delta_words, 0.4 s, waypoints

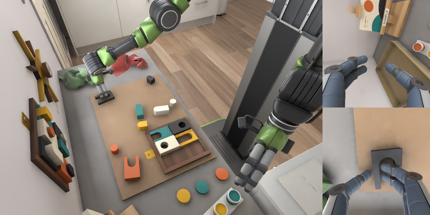R -313 732 736, 2 100 -3, 52 -3 -85, 19, tips 0 -18 145, 12 17 146, -12 17 147. L 185 459 174, -56 51 -66, 33 86 38, 36, tips 0 27 145, 12 -26 147, -12 -26 147. Base. Camera 1542, -1 76 65, 100 1 0

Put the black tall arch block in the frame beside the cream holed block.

R right 0 close 19t500506500i500495500m500494500 L right 0 open 1t500500500i500500500m500500500 B500500500
